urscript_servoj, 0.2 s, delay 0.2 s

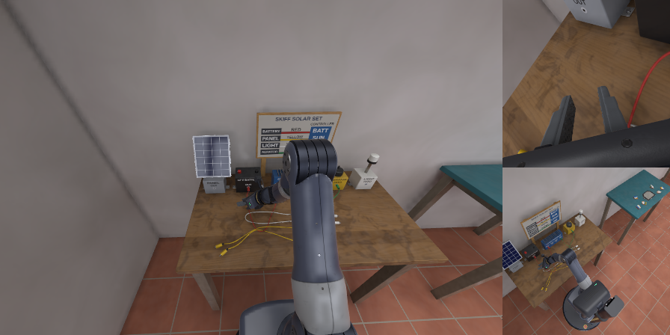R joints -2 48 95 85 41 68, 570 166 103, 37 67 -64, 74 -63 -23, 31. Torso joints 537. Base. Camera 27 149 754, 78 -4 -62, -5 -100 0
servoj([-0.0399, 0.8435, 1.6667, 1.4836, 0.7146, 1.1814])
rq_move(184)
set_torso([0.537])
set_base([0.000, 0.000, 0.0000])

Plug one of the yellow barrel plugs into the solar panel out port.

servoj([-0.0480, 0.8275, 1.6968, 1.2990, 0.8384, 1.0627])
